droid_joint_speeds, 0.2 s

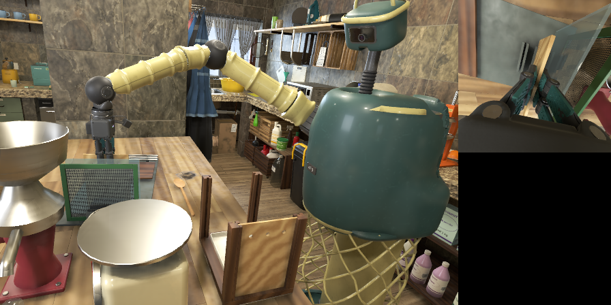R joints 122 17 45 72 -48 -72 39, 908 -109 185, 0 0 -100, 7 100 0, 5. Torso joints 652. Base. Camera 744 831 557, -25 -91 -34, -97 24 8

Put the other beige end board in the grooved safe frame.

[0.18, -0.03, 0.02, -0.10, 0.13, -0.21, -0.07, 1.00, 0.001, 0.000, 0.000, 0.00]
